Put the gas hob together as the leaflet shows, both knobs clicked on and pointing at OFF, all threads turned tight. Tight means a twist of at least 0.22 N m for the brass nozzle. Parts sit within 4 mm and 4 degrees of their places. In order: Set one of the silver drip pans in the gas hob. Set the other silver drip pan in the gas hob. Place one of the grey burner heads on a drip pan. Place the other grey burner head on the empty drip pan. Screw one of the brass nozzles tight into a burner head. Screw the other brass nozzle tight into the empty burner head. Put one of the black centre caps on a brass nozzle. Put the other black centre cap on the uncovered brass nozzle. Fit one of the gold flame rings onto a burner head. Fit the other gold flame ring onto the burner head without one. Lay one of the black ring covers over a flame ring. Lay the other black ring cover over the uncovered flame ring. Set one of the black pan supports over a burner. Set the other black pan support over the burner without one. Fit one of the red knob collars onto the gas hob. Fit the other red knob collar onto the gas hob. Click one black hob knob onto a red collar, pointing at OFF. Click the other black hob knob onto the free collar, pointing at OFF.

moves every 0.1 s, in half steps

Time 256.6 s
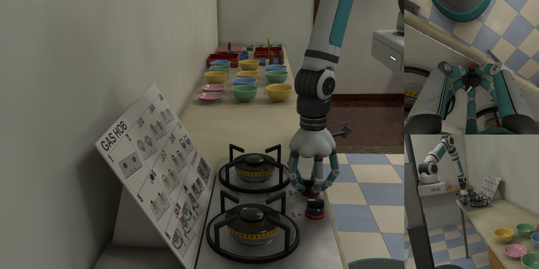C520 R560620478501600500447500415034t500475646i524493645m515520646r485520646l476493645e594465505

Rt500499499m500500499r500500499l500500499
R503494501i500500499m500500499l500500499
R503480501t500497499i503499499m501501499r499501499l498499499
R501464504t500499500i501499500m500500499r500500499l499499500
R502456512t500495501i505498501m503504500r497503500l496498501
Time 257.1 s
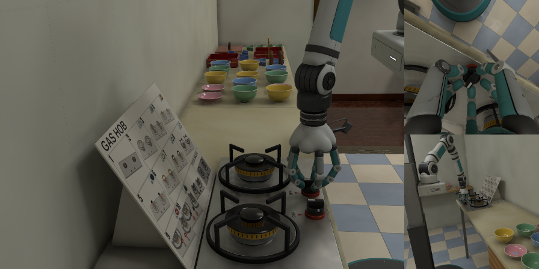C520 R560617478501600500447500415037t500473645i526492644m516521645r485521645l474492644e596463506

R504456528t500492501i508497501m505508501r495507501l492497501
R506456555t500488501i512496501m507511501r492511501l488496501
R510458582t500487501i513495501m508511501r492512501l487495501
R511462596t500487501i513495501m508511501r492511501l487495501
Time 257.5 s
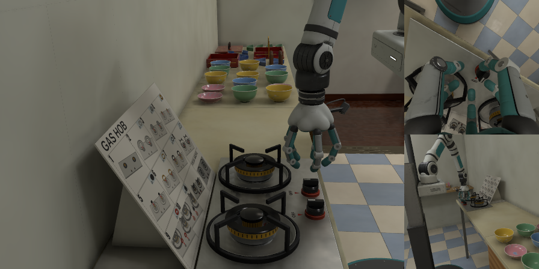C520 R561607489501600500447500415061t500461646i537488646m522531646r478531646l464489646e599454515

R512464600t500489501i511496501m507510501r493510501l489496501
R511464603t500493500m505507500
R511464603i504499500
R511466603
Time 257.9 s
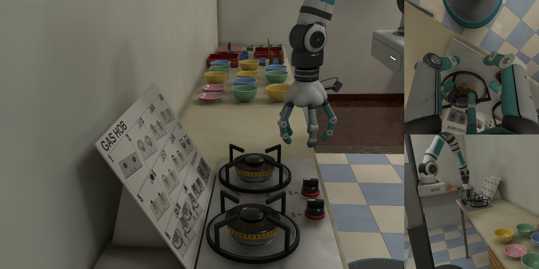C520 R563599512501600499447500415083t500451647i547484647m529540647r471540647l454485647e604445529

R511466603501500502500
R511464603l499500500
R511464603
R510468601
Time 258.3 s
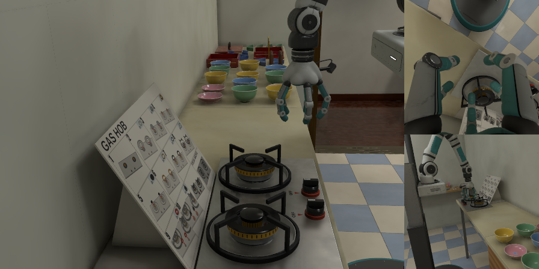C520 R565592534500600499448499415084t500450647i548484647m530541647r471540647l453485647e611439542

R511472596
R508484578
R506494555
R502502529
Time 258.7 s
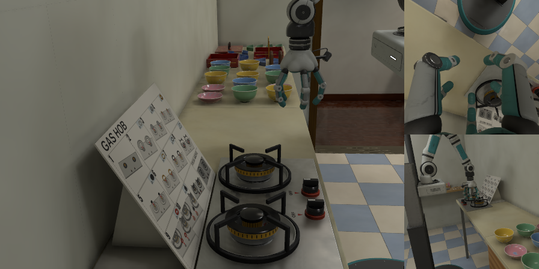C520 R567588551500600499448499415084t500450647i548484647m530541647r471540647l453485647e616436550

R502504510
hold
hold
hold
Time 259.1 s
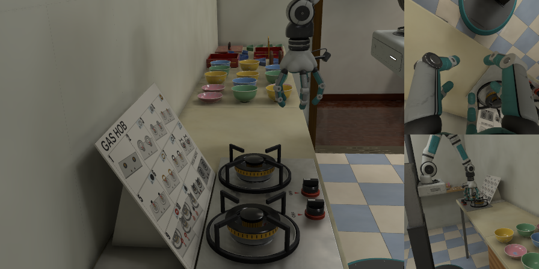C520 R567589552500600500448500415084t500450647i548484647m530541647r471540647l453485647e615437550

hold
hold
hold
hold
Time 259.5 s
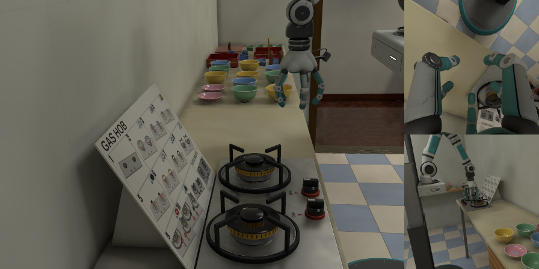C520 R567589552500600500448500415084t500450647i548484647m530541647r471540647l453485647e615437550

hold
hold
hold
hold
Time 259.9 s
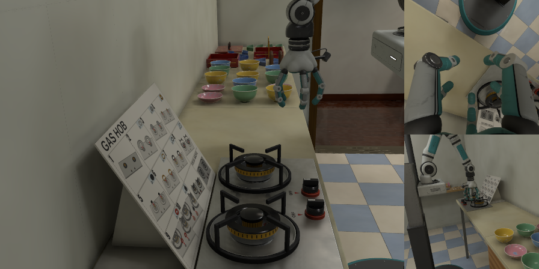C520 R567589552500600500448500415084t500450647i548484647m530541647r471540647l453485647e615437550

done
